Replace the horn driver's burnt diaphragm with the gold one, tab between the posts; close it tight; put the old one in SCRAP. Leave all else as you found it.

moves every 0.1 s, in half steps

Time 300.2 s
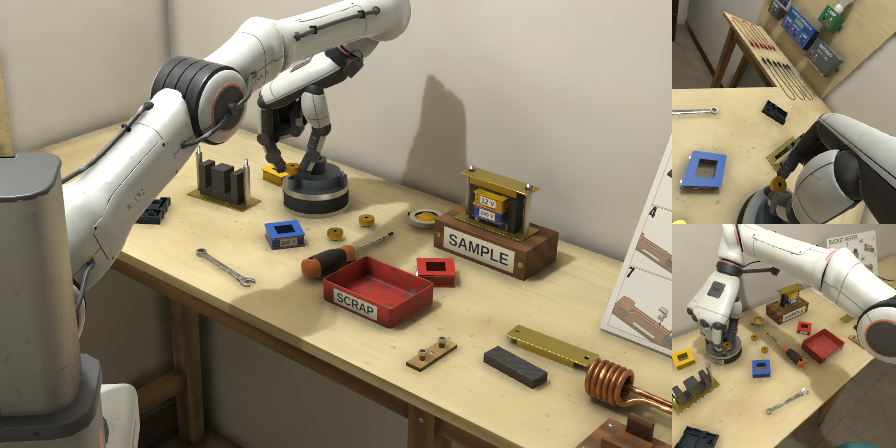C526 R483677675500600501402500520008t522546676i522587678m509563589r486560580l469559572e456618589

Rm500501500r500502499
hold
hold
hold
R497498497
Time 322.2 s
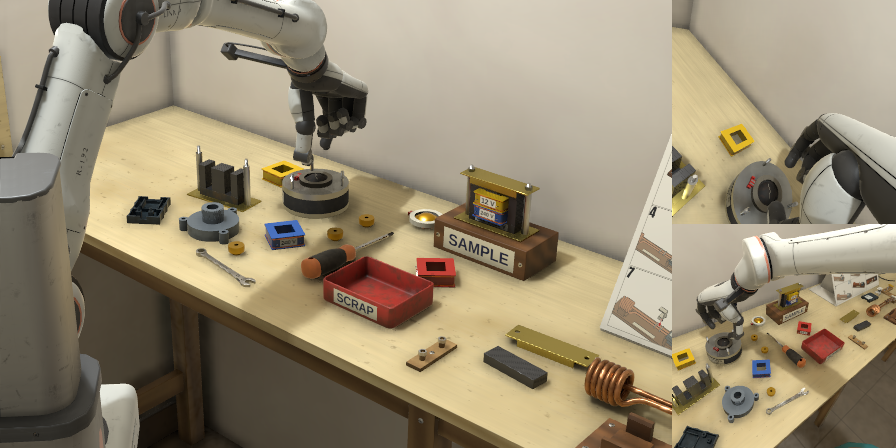C526 R492676682501600500538500593034t522528661i522605663m509562606r486557594l470556584e433583564

R499506497
R501512498
R501518498
R499520497
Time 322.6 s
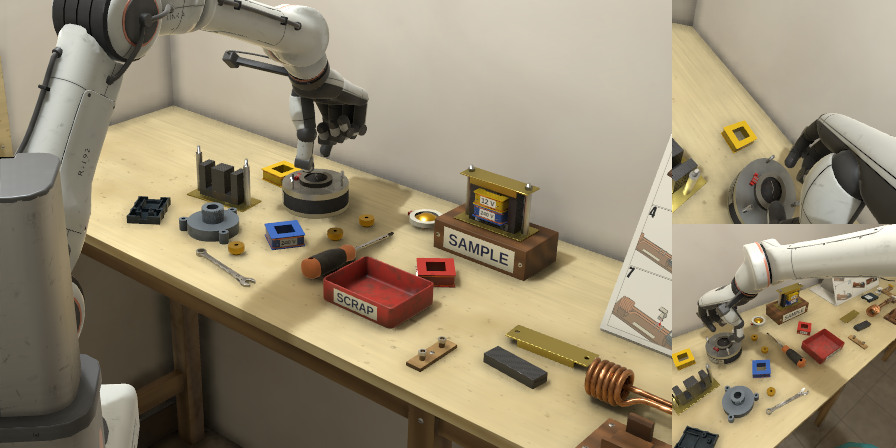C526 R492680682501600500537500593034t522528661i522605663m509562606r486557594l470556584e434583565

R499518497
R499516497
R499516497
R499514497
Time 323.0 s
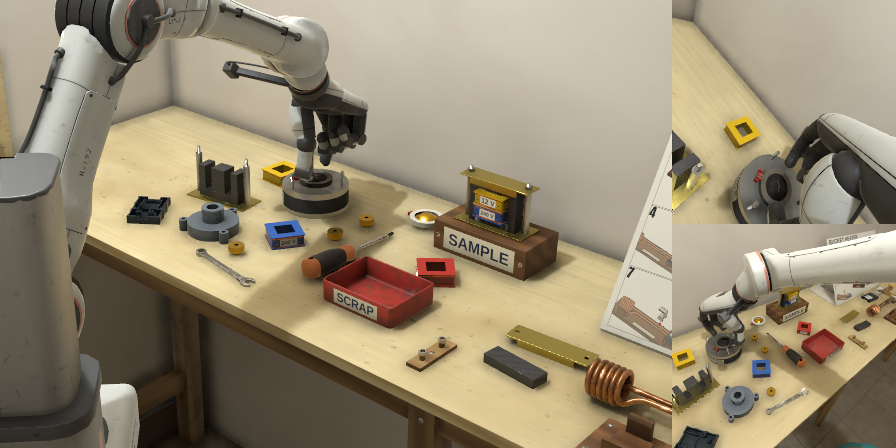C526 R492684682501600500537500593034t522528661i522605663m509562606r486557594l470556584e434584566

R501514498
R501512498
R499510497
R498506499
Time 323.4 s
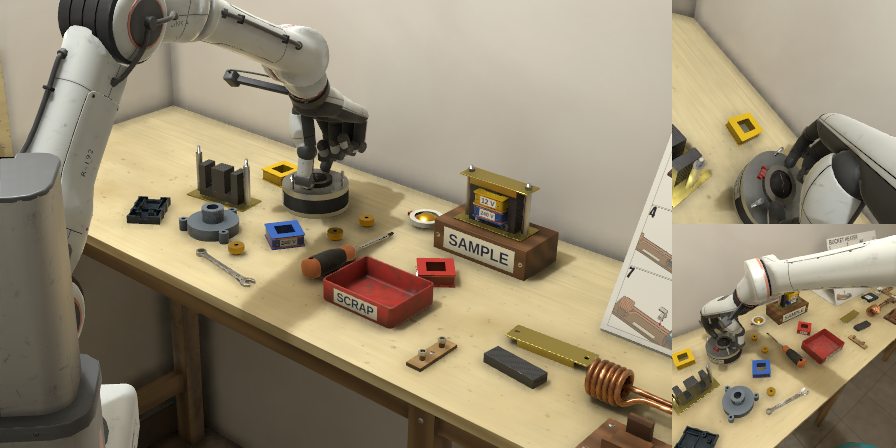C526 R492687682501600500537500593034t522528661i522605663m509562606r486557594l470556584e435585566

R498504499
hold
Rt500500501
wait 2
Rt502505494i501495494
R497504497
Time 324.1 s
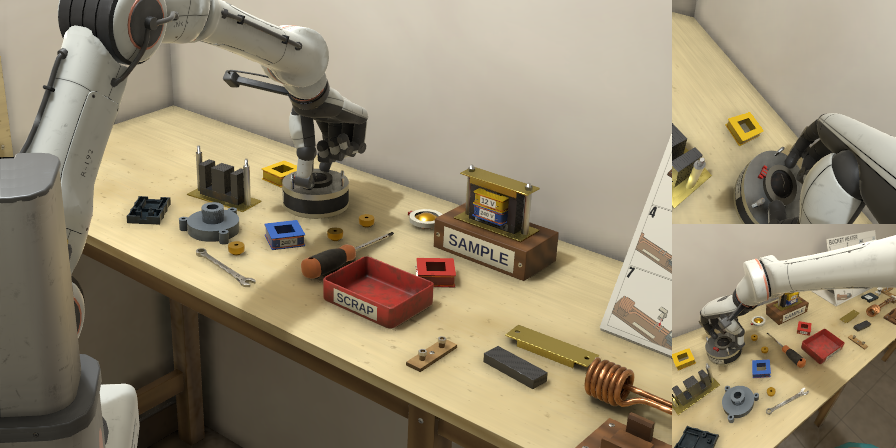C526 R492688682501600500537500593030t523531658i523602659m509562606r486557594l470556584e435585567

R496502499502498501500i501496495
Rt499500503i500500502m500500499r500500499
Rt499501503i500498502m500500497r500500497l500500498
Rt499501503m500499495r500500496l500500496
